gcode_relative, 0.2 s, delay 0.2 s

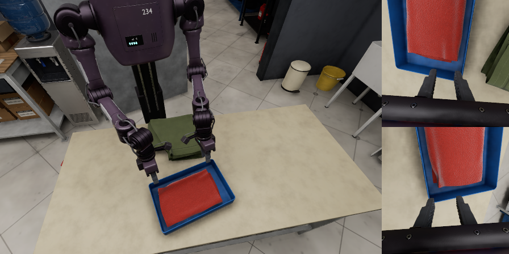R 523 -118 151, 27 1 -96, 96 2 27, 38. L 517 124 151, 28 1 -96, -96 -2 -28, 31. Base. Camera 881 -96 867, -60 24 -77, 38 93 0

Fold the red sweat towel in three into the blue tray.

T1 G91 G1 X-14.8 Y-23.1 Z4.8 A0.1 B0.4 C-0.3 S65.8
T2 G91 G1 X-14.8 Y24.7 Z4.8 A-0.1 B0.2 C-0.2 S65.2
